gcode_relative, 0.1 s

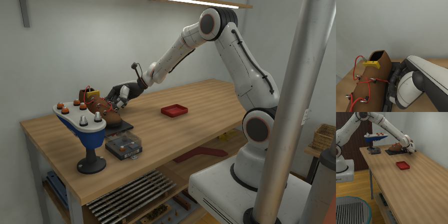R 733 226 34, -17 71 -68, 98 13 -11, 0, tips 24 55 155, 27 75 157, 9 63 91, -14 59 82, -31 59 74. Base. Camera -253 597 445, 75 -55 -37, -58 -82 4

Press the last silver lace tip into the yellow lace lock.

G91 G1 X0.2 Y-0.9 Z1.0
M100 (thumb) 0.0 1.0 -1.0
M100 (index) 0.0 -2.0 -1.0
M100 (middle) 0.0 1.0 -0.9
M100 (ring) 0.0 0.0 -1.0
